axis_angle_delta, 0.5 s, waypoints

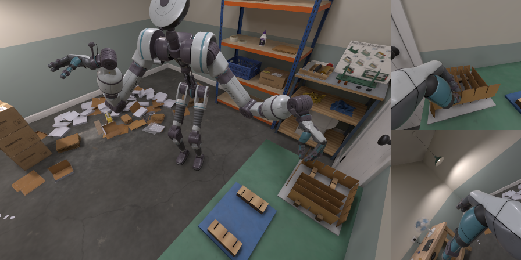R 610 -407 443, 92 -33 -22, -33 -94 7, 119, tips 21 -14 152, 30 130 154, 6 130 155. L 470 829 137, 49 -12 -86, -33 -94 -6, 0, tips 22 -48 153, 30 -66 154, 5 -67 154. Base. Camera 1141 563 793, -68 -29 -67, -37 93 -3

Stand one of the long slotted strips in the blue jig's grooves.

right position: 0.0 0.0 0.0
left position: 6.2 -5.7 4.8; rotation: 0.29 0.72 0.63 0.8; thumb: 0.2 -1.6 -0.6; index: -0.1 1.1 -0.4; middle: 0.0 0.4 -0.2
base: 0.0 0.0 0.0
